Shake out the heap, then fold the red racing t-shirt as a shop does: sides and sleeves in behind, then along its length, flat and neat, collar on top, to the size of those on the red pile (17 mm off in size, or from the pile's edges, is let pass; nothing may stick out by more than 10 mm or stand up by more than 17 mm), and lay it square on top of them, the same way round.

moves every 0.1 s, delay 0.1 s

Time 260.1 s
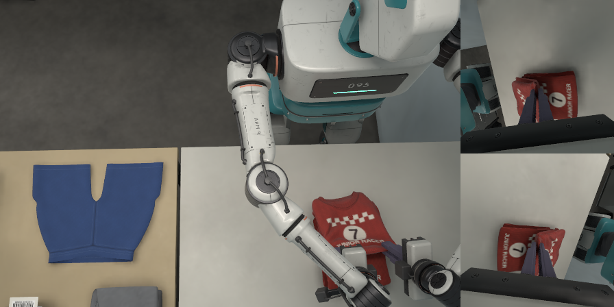C573 R571778266503592538489462592008e521714297 L602778269490592537508538408007e649709307

R502512487497500500500 L502512486497499500500
R502512487497500500500 L501512486497500500500
R501510487497500500500 L501510488496500499500
R501508488497500500500 L501508489496500499500
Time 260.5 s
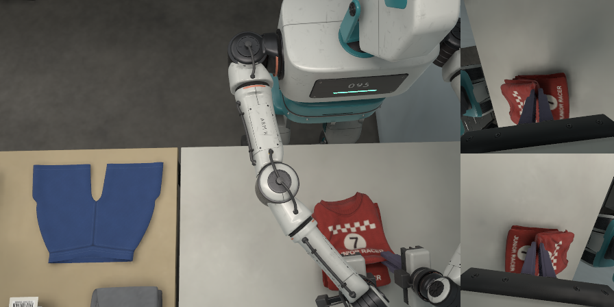C573 R572783260503594534489466593008e527716298 L602783263490594533509533406007e646711306

R501506491497500500500 L501506491497500500500
R501504493497500500500 L501504493
Le497497500
R500500499
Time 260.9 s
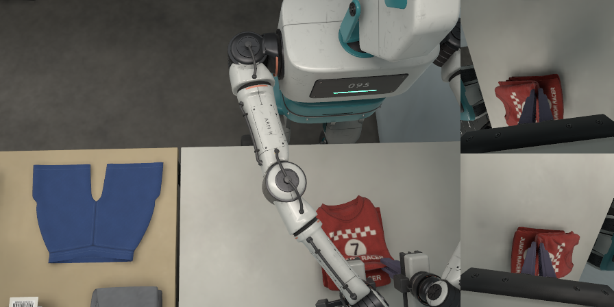C573 R572785257503595531489469595008e529717299 L603785260490595530509531405007e644712306

hold
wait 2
R500501499 L500501498
R500501498 L501501497499500500500
R501502497499501499500 L501502496
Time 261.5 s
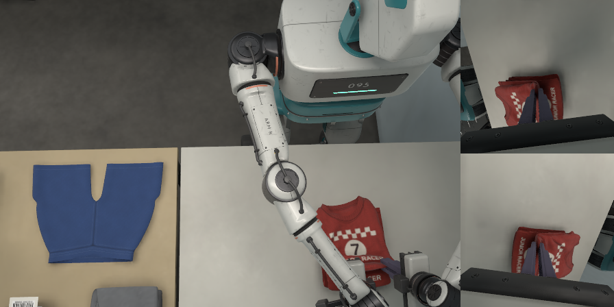C573 R572785257503595531489469595008e530717299 L602785260490595530508531405007e643712306

R501503496498501499500 L501502495498500499500
R501503495 L500503495498501499500
R501502495498501500500 L501503495498501500500
R501502496 L502502496
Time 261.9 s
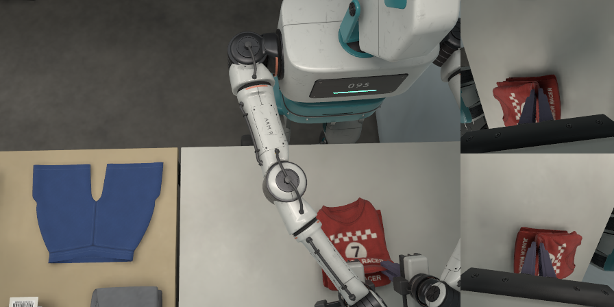C573 R572786255505595529490471595008e530718299 L603786258491596528508529404007e642712306

R500501497 L501501497499500500500
hold
hold
hold
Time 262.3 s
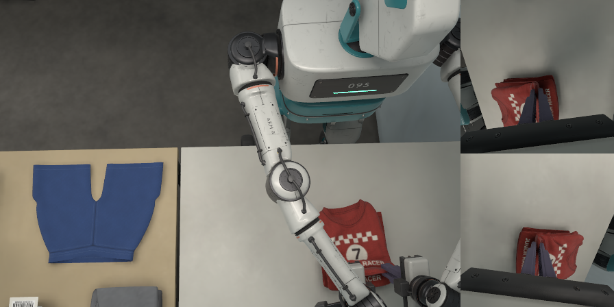C573 R573787254505596528491472596008e531718300 L603787257491596527507527404007e642712306

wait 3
R500500498499500500506 L500500498499500500510
R500500497499500500516 L500500497499500500517
R501500496498500500500 L500500496498500500500
R501500496497500500520 L500500496497500500512
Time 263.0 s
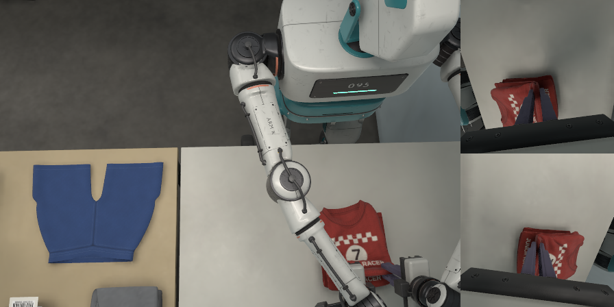C573 R573787253505596527491474596012e531718300 L603787256491596525507526404024e642712306

R500500495497500500500 L501500495497500500500
R501499495497500499500 L501499496498500500500
R501498496497500499500 L500498497498500499500
R500497496498500500500 L500497496497500499500
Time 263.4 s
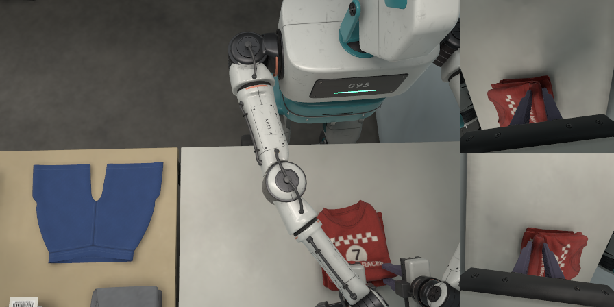C573 R573786251505597522491478597028e528717299 L603786254491597522508522403028e643711306

R500495496497500500500e494492498 L500495495496500500500
R501493495495500500500 L501493495495500500500
R500491495494500500500 L501490495495500499500
R501488496494501499500 L500488495494499500500
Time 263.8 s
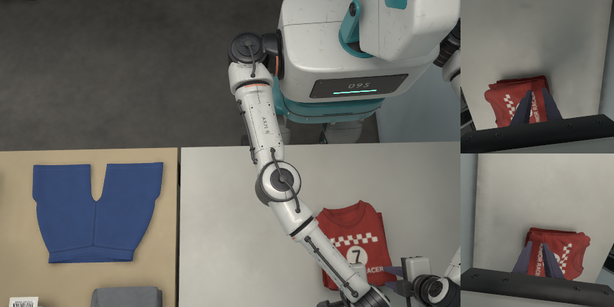C573 R573783249505599515491485598028e524713298 L604783252492599515508515401028e646709307

R500486496494501499500 L500486496494499500500
R500486497494500499500 L501486498494500499500
R500486499494500499500 L500486500494500499500e513486506
R499487501494500499500 L501487501494500500500e514486506
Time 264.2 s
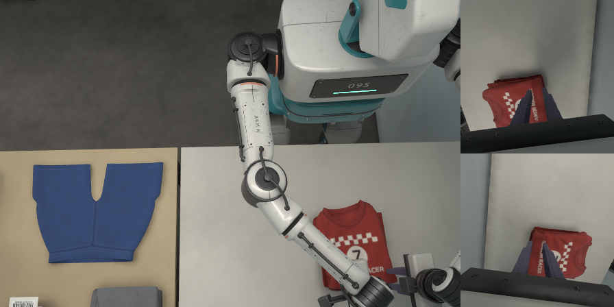C573 R573777248507600506491495599028e516708297 L604777251493600505509505401028e652703308

R498489503494500500500 L502489502494500500500e514488506
R497491503495500500500 L502491503495500500500
R498493503497500499500 L501493504497500500500
R499495503498500499500 L500495503498500500500
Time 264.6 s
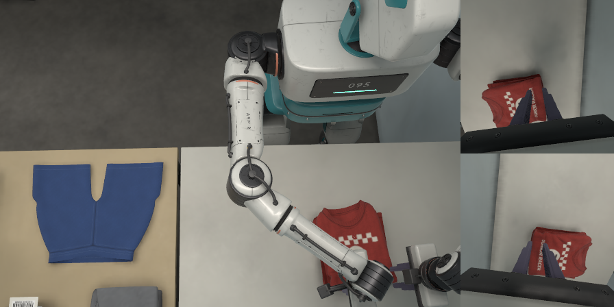C573 R572773249507600498491503600028e509705297 L605773252493600497508498400028e658699311

hold
L500500501
L500500500500500500500
L500500500
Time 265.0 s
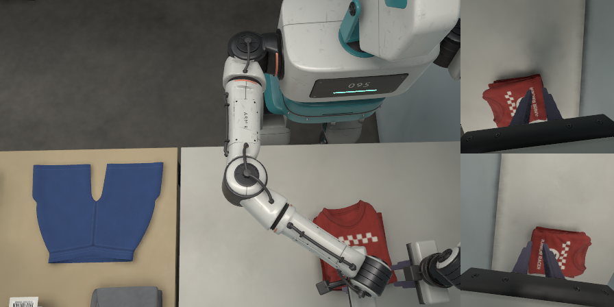C573 R572772249508600497491504600028e508704297 L605772252493600496509496400028e658698311

hold
R500502502 L500502502
R500504504 L499504504
R499506506501500500500 L499506507501499500500
R499507508 L498507509
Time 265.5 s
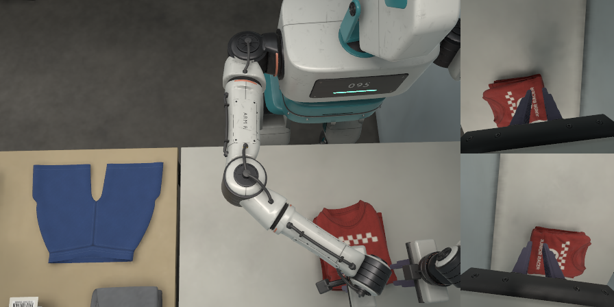C573 R572773251508600497491503600028e506705297 L604773254493600496509497400028e659699312

R500509509501499500500 L498509510501500500500
R501511509 L498511510501500500500
R500512508501499500500 L498512509501499500500
R500513507502499500500 L498512508501499500500
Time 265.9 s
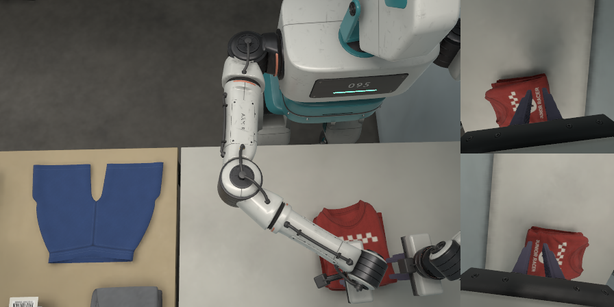C573 R572778255507600499490502600028e505707297 L603778258493600497510498400028e661700312

R500513506 L498513507501500500500
R501513505 L499514506501500500500
R500513503 L499514504501500500500e499504499
R501514502e502503500 L499513503e499502499
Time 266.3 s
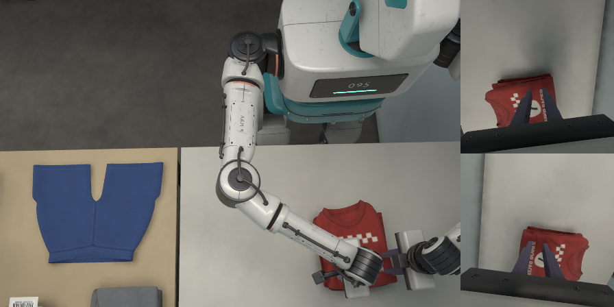C573 R572784257507600500490501599028e504711297 L603784261493600499510500401028e661703312

R501513502 L499512503
R501510502 L500512502
R500508501 L500509501
R500506500 L500506500
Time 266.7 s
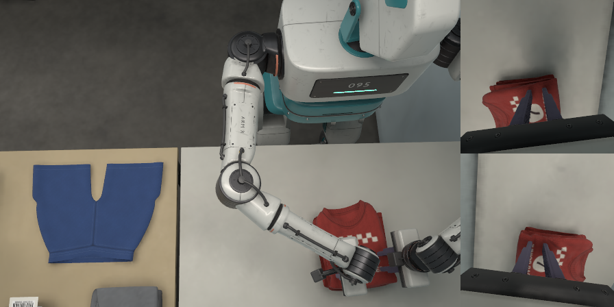C573 R573789258507600500490501599028e504712297 L602789262493600499510500401028e661705311

R500504500
hold
L499500500
hold
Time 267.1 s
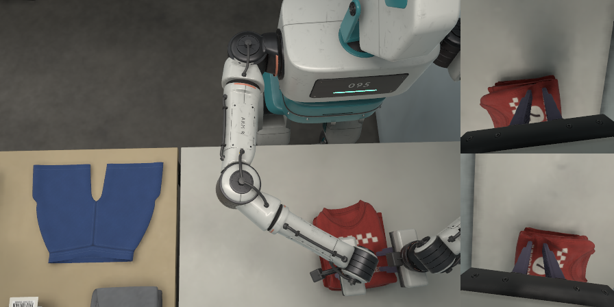C573 R573790258507600500490500599028e504713297 L602790262493600499510500401028e661705311

hold
hold
L500501500
R500501500 L500501499
R500501499 L500501498
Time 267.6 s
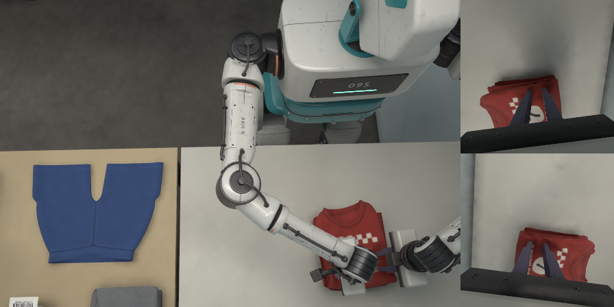C573 R573790258507600500490501599028e504713297 L602790262493600499510500401028e661705311

R500501499 L500501498
R500501499 L501501498
R501500498 L501500497
R501500498 L501500496
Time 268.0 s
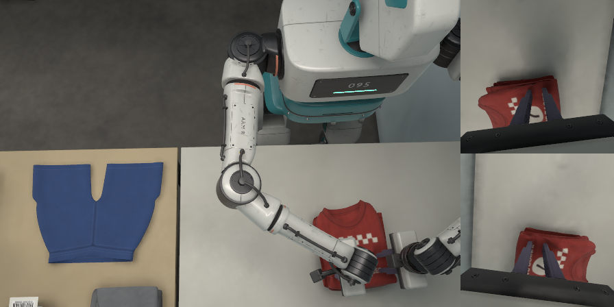C573 R573791257507600500490500599028e505713297 L603791261493600499510500401028e660706311

R501500498 L501500496
R500500498 L501500496
R500500498 L500500497
hold
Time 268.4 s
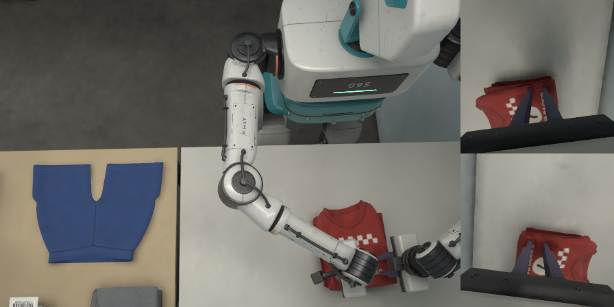C573 R573791256507600500490500599028e506713297 L603791259493600499510500401028e660706311

hold
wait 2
R500502500 L501502500
R500503500 L500503500
L500503500
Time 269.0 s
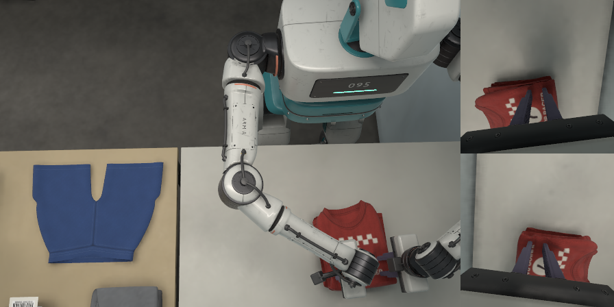C573 R573791256507600500490500599028e506713297 L603791259493600499510500401028e660707311

hold
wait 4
R500501500 L500501499
L500502499
L500501499
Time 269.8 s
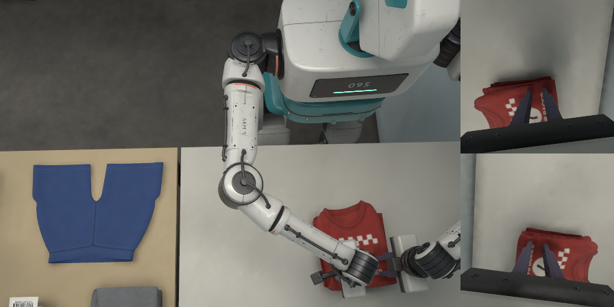C573 R573791256507600500490501599028e506714297 L603792259493600499510500401028e660707311

R500501499 L500501497
R500501498 L500501496
R500500498 L501501496
R500500498 L501500496
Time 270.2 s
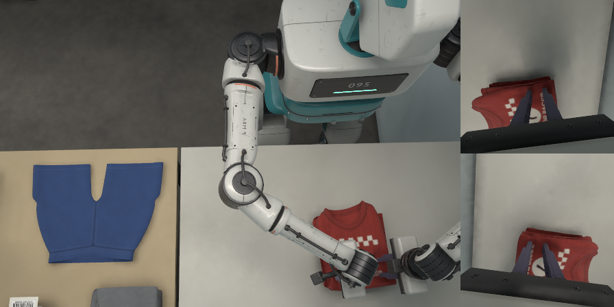C573 R573792256507600500490501599028e506714297 L603792258493600499510500401028e659707310

R501500498 L500500497
L500501498
hold
hold
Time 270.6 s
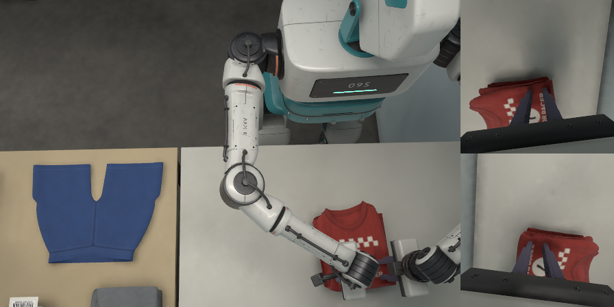C573 R573791255507600500490501599028e506714297 L603792257493600499510500401028e658708310

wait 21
L500501499
R500501499 L500501498
L500501498
R500501498 L500501497
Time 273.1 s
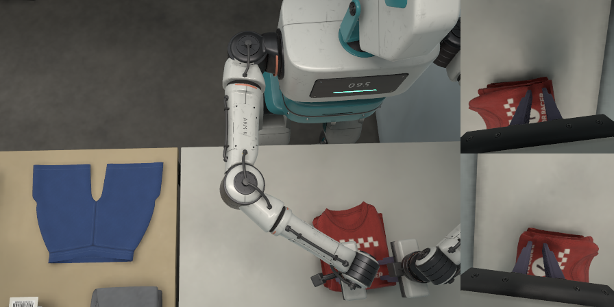C573 R573792255507600500490501599028e507714297 L603792256493600499510500401028e658708310

R500500497 L500501495
R500500497 L500501495
R500501496 L501501495
R500501497 L501500496
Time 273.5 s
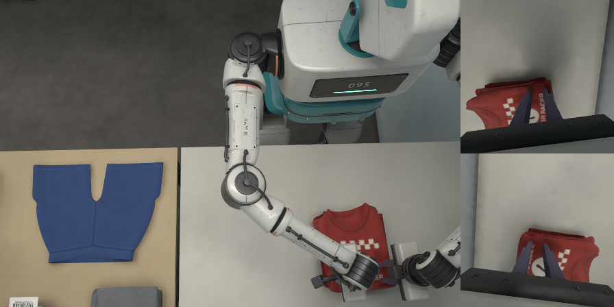C573 R573792254508600500490500599028e508714297 L603792254493600499510500401028e657709309

R500500498 L500500496
hold
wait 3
R499501499
hold
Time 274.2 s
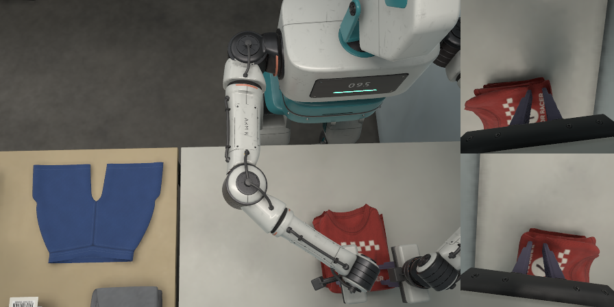C573 R573792253507600500490501599028e508714297 L603792253493600499510500401028e656709309

hold
hold
hold
R500500500
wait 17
R500496500 L500497500
R500492500 L500492500501500500500
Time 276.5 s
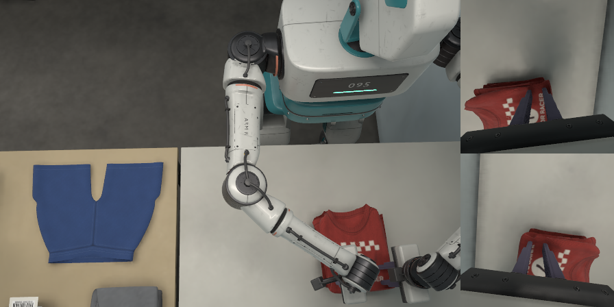C573 R573791253507600500490500599028e508714297 L603792253493600499510500401028e656709309

R500487500 L500487500502500500500
R500483500 L500484501502500500497e497490500
R498484502 L501485502503500501500
R496488505501500499500 L502487504506500501494
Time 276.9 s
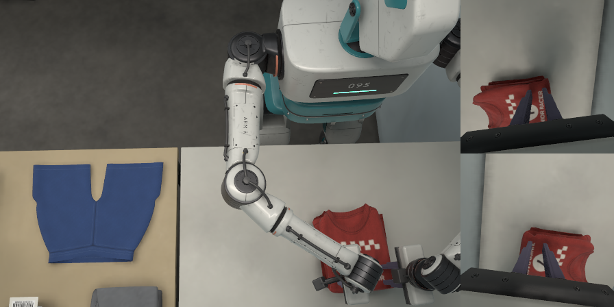C573 R573785254507600500490501599028e506711297 L603785254493600503510503401028e655705309

R493491509501500498500e484491502 L504490510508500501500
R489493513500500497500 L506492516508500501492
R486494518500500497500 L509493521508500501500
R484494521501500497500 L509494526509501500496
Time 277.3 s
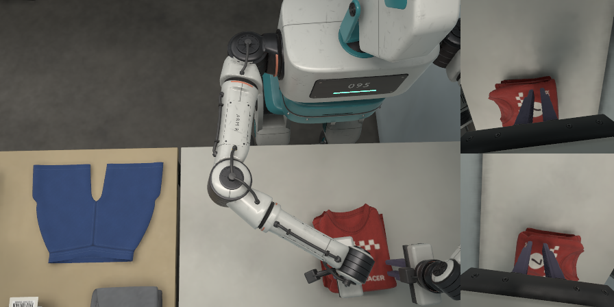C573 R568781259511599500490501599028e496708298 L606781260491598515510516402017e657705310

R484496521501500497500 L509495528510501500500
R485498521501500497500 L508497527509500501497
R486500521501500497500 L508499526509500501500e511499505
R488501521501500497500 L507500525508500501500
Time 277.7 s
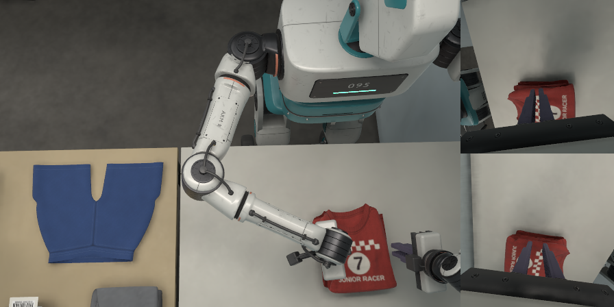C573 R561780269516599501490501599028e483708302 L610780272490595528509529405009e662705312

R488503521501500497500 L504502525507500501500
R487505521501499497500 L504504526507500501497
R488507521501500496500 L504506525506501500500
R490509520501500496500 L504508523506501500495
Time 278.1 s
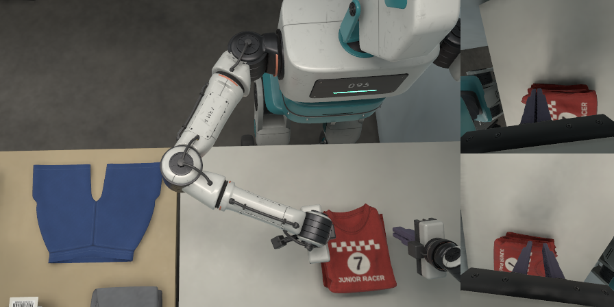C573 R556782278522598501490501599028e472710307 L612782284489592537508538408003e668707314

R492510516501500497500e483504510 L502509519506500501500
R494511512501500497500e487504508 L501510514506500501500
R497513509e494507504 L501513511
R499517506e498507501 L500516507
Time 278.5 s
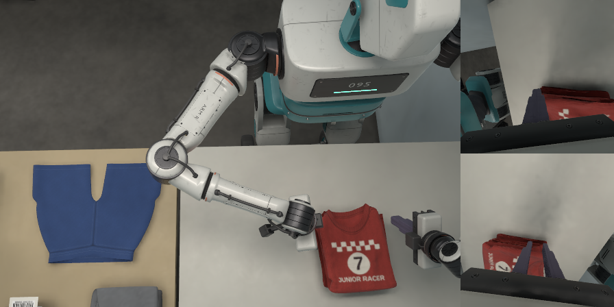C573 R553787284526597502490500599028e467713311 L613786290489589544507545411000e669710315

R500519504 L500518505
R500518503 L500517503
R499515502 L500514502e499504499
R500511500 L501510501e498500499
